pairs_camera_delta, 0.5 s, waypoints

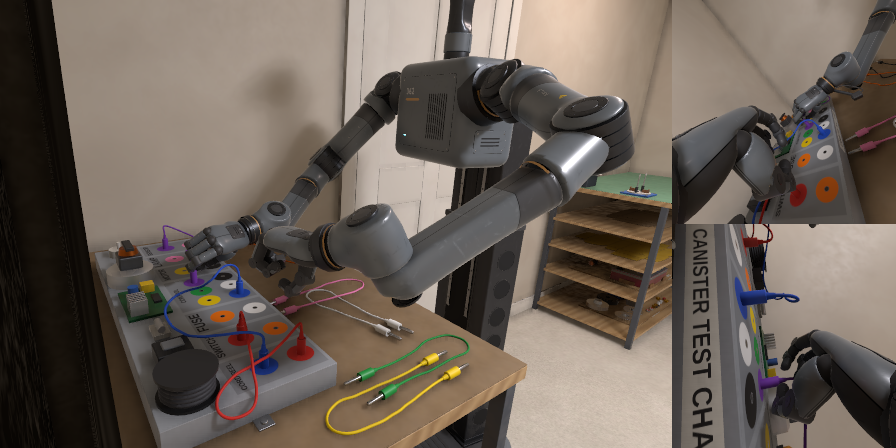R -304 92 843, -82 57 -4, -9 -20 -98, 9, tips 18 28 108, 26 64 109, 6 44 75, -13 40 67. L -100 89 651, -44 74 51, 69 64 -34, 9, tips 17 -28 107, 26 -64 109, 6 -44 75, -13 -40 67. Base. Camera 408, 4 -96 -28

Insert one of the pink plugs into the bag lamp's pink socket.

R: position x=+42 y=-29 z=+0 rotation rx=-2.8 ry=+10.9 rz=-3.6 grip=+1 thumb thumb_x=+0 thumb_y=+0 thumb_z=+0 index index_x=+0 index_y=+0 index_z=+0 middle middle_x=+0 middle_y=+0 middle_z=+0 ring ring_x=+0 ring_y=+0 ring_z=+0 | L: position x=+0 y=+0 z=+0 grip=+1 thumb thumb_x=+0 thumb_y=+0 thumb_z=+0 index index_x=+0 index_y=-1 index_z=+0 middle middle_x=+0 middle_y=+0 middle_z=+0 ring ring_x=+0 ring_y=+0 ring_z=+0 | base forward=+0 left=+0 turn_left=+0.0
